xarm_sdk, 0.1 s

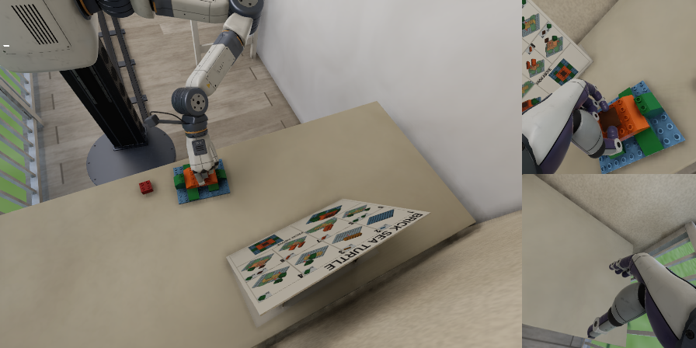R 515 -78 244, 0 0 -100, 100 0 0, 96, tips 15 -12 123, 21 106 124, 4 106 125, -13 107 122, -28 104 102. L 485 342 53, 0 0 -100, -100 -2 0, 17, tips 17 -23 107, 17 -65 108, 6 -45 63, -10 -42 57, -22 -42 51. Base. Camera 853 347 738, -42 23 -88, 28 95 11
right.set_servo_cartesian([514.7, -78.5, 244.2, 180.0, 0.0, 90.0])
right.set_gripper_position(850)
right.move_thumb(14.9, -12.0, 123.1)
right.move_index(21.1, 105.6, 124.2)
right.move_middle(3.9, 106.3, 125.3)
right.move_ring(-12.6, 106.7, 121.6)
right.move_little(-28.2, 104.4, 102.2)
left.set_servo_cartesian([484.9, 342.2, 53.1, -179.9, 0.2, -88.9])
left.set_gripper_position(150)
left.move_thumb(16.9, -22.7, 107.1)
left.move_index(17.4, -64.8, 108.3)
left.move_middle(6.4, -44.6, 62.9)
left.move_ring(-9.9, -42.1, 56.6)
left.move_little(-22.0, -41.6, 51.5)
base.move(0.0, 0.0, 0.0)

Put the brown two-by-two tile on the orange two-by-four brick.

right.set_servo_cartesian([514.9, -78.4, 244.1, 180.0, 0.0, 90.0])
left.set_servo_cartesian([486.2, 342.2, 48.4, -180.0, 0.2, -89.0])
left.set_gripper_position(16)
left.move_thumb(16.7, -25.3, 105.4)
left.move_index(18.8, -56.8, 104.6)
left.move_middle(6.4, -44.6, 62.8)
left.move_ring(-10.0, -41.5, 56.7)
left.move_little(-21.3, -40.7, 52.2)
base.move(0.1, 0.0, 0.0)
